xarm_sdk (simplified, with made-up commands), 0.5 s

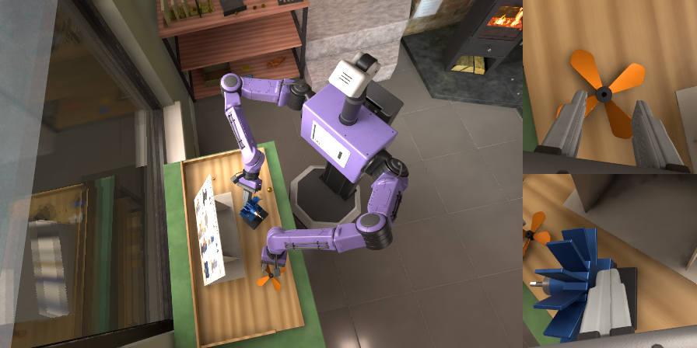R 526 -76 143, 60 38 -70, 32 -92 -22, 0. L 625 195 84, 41 23 -88, 63 -77 10, 46. Base. Camera 633 308 1314, -19 -35 -92, -76 64 -9
right.set_servo_cartesian([526.4, -76.4, 143.0, -162.3, -42.4, 6.8])
right.set_gripper_position(0)
left.set_servo_cartesian([625.3, 194.9, 83.9, 173.5, -27.3, 42.6])
left.set_gripper_position(420)
base.move(0.0, 0.0, 0.0)

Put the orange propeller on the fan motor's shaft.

right.set_servo_cartesian([526.3, -76.3, 143.0, -162.2, -42.4, 6.8])
left.set_servo_cartesian([636.3, 204.0, 69.8, 179.5, -33.9, 35.9])
base.move(0.1, 0.0, 0.0)
